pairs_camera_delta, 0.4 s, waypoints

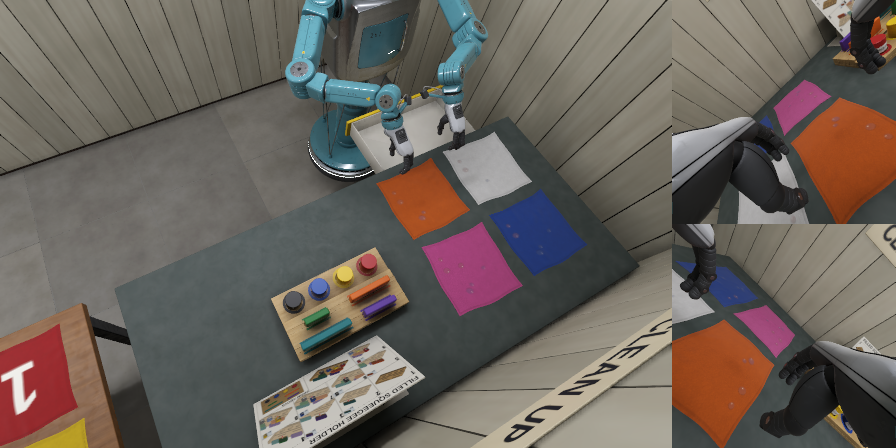R 207 -210 1230, -5 42 91, 48 81 -34, 54, tips 15 12 124, 21 81 125, 4 81 125. L 380 -292 1280, -6 42 91, -47 -81 34, 53, tips 15 -13 124, 21 -80 125, 4 -81 125. Base. Camera 2016, 6 -42 -91

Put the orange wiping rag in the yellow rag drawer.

R: position x=-5 y=+46 z=+97 rotation rx=+0.6 ry=-0.3 rz=+0.2 grip=+1 thumb thumb_x=+0 thumb_y=+0 thumb_z=+0 index index_x=+0 index_y=+0 index_z=+0 middle middle_x=+0 middle_y=+0 middle_z=+0 | L: position x=-5 y=+46 z=+97 rotation rx=+0.1 ry=+0.0 rz=-0.1 grip=+1 thumb thumb_x=+0 thumb_y=+0 thumb_z=+0 index index_x=+0 index_y=+0 index_z=+0 middle middle_x=+0 middle_y=+0 middle_z=+0 | base forward=+0 left=+0 turn_left=+0.0
